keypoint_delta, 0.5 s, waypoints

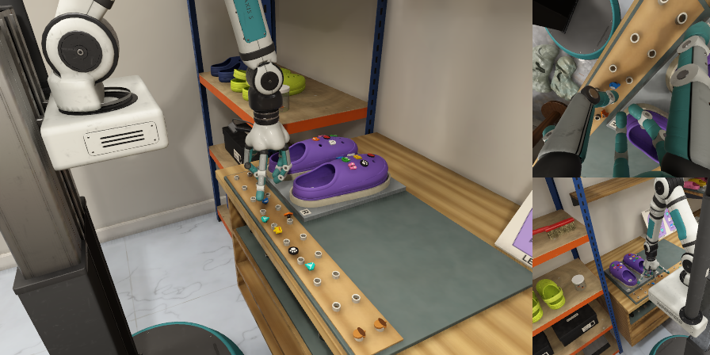R -13 450 803, 0 100 1, 99 0 12, 24, tips 0 -20 147, 111 -36 131, 12 16 147, -12 16 147, -111 -36 131. Base. Camera 541, -2 49 87, 100 5 0

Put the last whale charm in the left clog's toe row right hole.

R487539490504500501495500493t500500500i503499497m500500500r500500500l497499497 B500500501
